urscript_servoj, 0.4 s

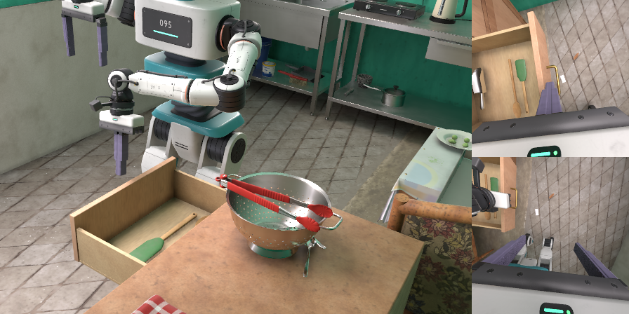R joints 116 36 -85 110 -63 101 -103, 366 -127 1117, 0 0 -100, 0 -100 0, 128. L joints 75 27 -86 100 63 -94 71, 489 121 864, 20 13 -97, 1 -99 -13, 0. Torso joints 366. Camera 1371 1025 1597, -76 -45 -47, -54 84 7
servoj([2.0250, 0.6317, -1.4797, 1.9145, -1.0962, 1.7701, -1.7936]) # right
rq_move(0) # right
servoj([1.3164, 0.4796, -1.4941, 1.7467, 1.1035, -1.6323, 1.2456]) # left
rq_move(255) # left
set_torso([0.366])

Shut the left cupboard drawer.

servoj([2.0251, 0.6292, -1.4806, 1.9128, -1.0964, 1.7703, -1.7925]) # right
servoj([1.2421, 0.4486, -1.5355, 1.6836, 1.0232, -1.5600, 1.2478]) # left
